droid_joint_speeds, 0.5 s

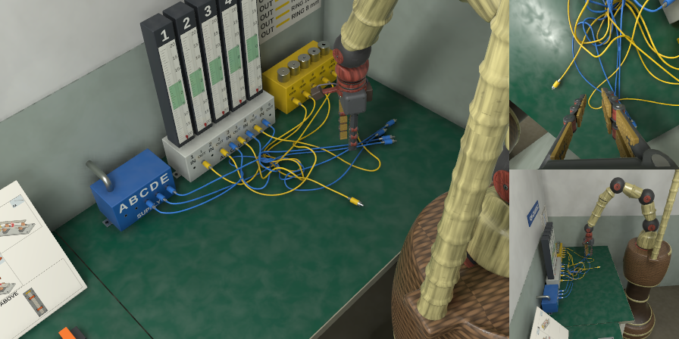R joints -6 20 42 93 -6 25 115, 537 42 118, 0 -5 -100, 97 -23 1, 32. Torso joints 330. Base. Camera -396 584 1186, 64 -20 -74, -36 -93 -6

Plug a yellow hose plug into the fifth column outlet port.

[-0.13, -0.26, 0.18, 0.30, 0.06, -0.18, 1.20, 0.75, 0.000, 0.000, 0.000, 0.000]
